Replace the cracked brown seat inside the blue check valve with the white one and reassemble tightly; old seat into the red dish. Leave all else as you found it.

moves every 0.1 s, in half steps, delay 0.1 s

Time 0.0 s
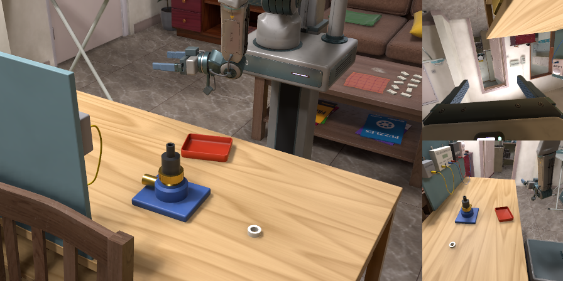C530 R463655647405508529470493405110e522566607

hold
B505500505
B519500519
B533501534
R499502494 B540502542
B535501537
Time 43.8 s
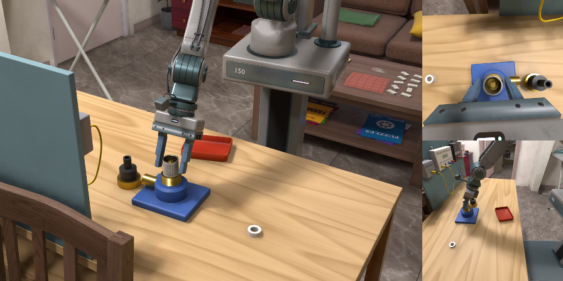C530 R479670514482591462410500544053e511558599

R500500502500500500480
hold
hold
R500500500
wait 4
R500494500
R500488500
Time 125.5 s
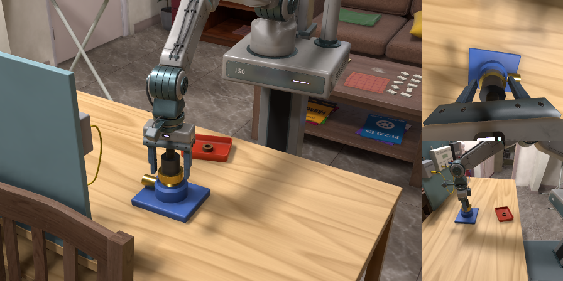C530 R479674515500600500401500514070e504579591

R500500500500392500500e473512511
R500500500500390500500
R500500500500390498500
R502500500500390498500
R500500498500392500500
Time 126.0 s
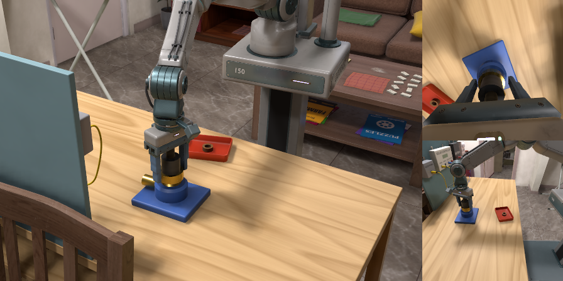C530 R479674515500600500436500423070e498581594

R500500500500404500500
R500500500500420500500
R500500500500442500500
R500500500500460500500
R500500500500480500500
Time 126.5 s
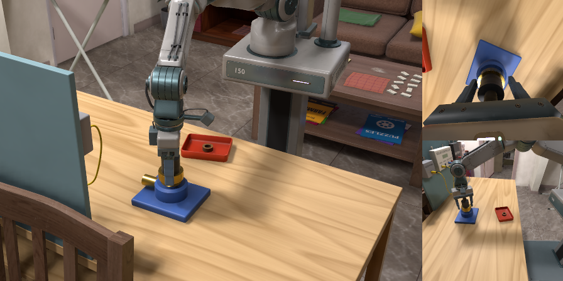C530 R479674514500600500505500400070e495584595

R500500500500494500460
R500498500500500500460
R500498496498504500460
R500498496500516500490
R500498496500532500490
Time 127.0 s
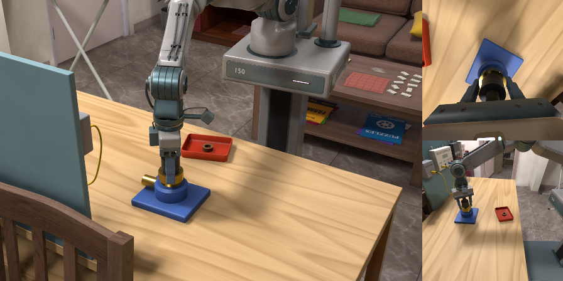C530 R479674515500600500508500400058e494584596

R500498496500554500490
R500498496500574500500
R500498496500592502500
R500498496500602502500
R501498494500606502500e515494493
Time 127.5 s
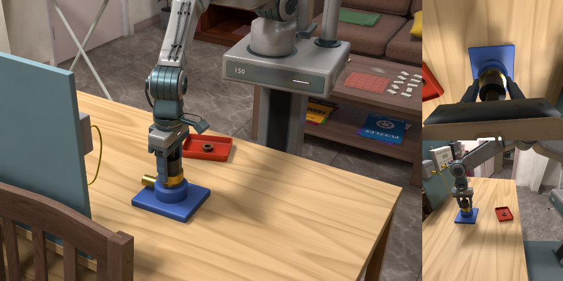C530 R479674515500600501449501414058e497582594

R501498494498608502500
R501500494498610502500
R499500494498608502500
R499500492498608504500
R499500492498608504500
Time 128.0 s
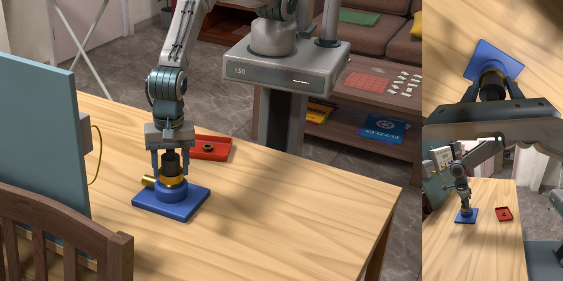C530 R479674515501600501400501495058e501580592

R497500492498608504500
R497500494500608504500
R497500494500610504500
R497500494500610504500
R497500494502608504500
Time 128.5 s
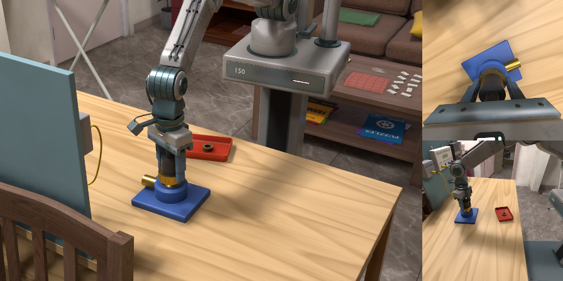C530 R480674515502600500441501581058e507578589

R495500493502608504500
R495500493502608504500
R494500495502606504500
R496500496502600502500e517504490
R496500496502590502500
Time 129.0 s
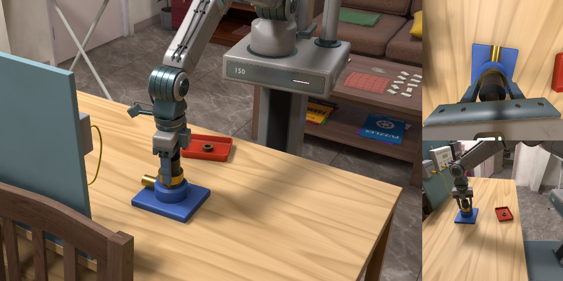C530 R480674515500600500534500594058e514577586

R496500498500578500500
R496500498500564500500
R496500498500552500500
R496500498500544500500
R496500498500536500500
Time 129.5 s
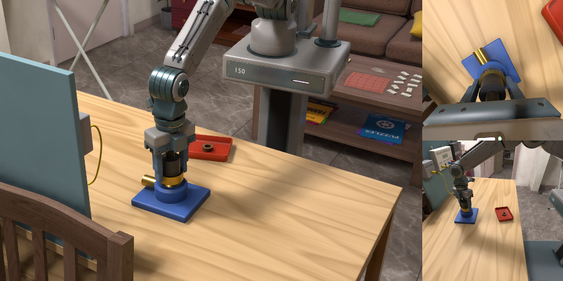C530 R480674515500600500581500559058e517577584

R496500498500528500500
R496500500500520500500
hold
hold
hold
